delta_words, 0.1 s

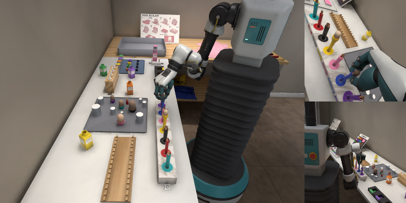R 72 487 737, -1 100 -3, -79 -3 -61, 9, tips 13 35 124, 24 58 125, 5 60 125, -10 43 55, -22 42 51. Base. Camera 620, 2 57 82, 100 -3 0

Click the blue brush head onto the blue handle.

R down 1 tipaway 0 close 9t499500500i500499500m500499500r500500500l500500500 B500500500
